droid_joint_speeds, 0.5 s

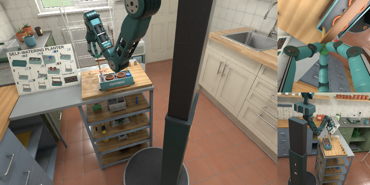R joints 17 26 121 -16 -108 -166, 472 -148 253, 0 0 -100, -76 65 0, 12, tips 0 -13 152, 12 7 152, -13 8 151. Torso joints 842. Base. Camera -188 588 661, 36 -71 -61, -90 -43 -4

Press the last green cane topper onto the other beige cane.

[-0.01, -0.04, -0.02, 0.00, 0.06, 0.02, 1.00, 0.000, 0.000, 0.000, 0.000, 0.000, 0.000, 0.000, 0.000, 0.000, 0.000, 0.000, 0.000, 0.000]
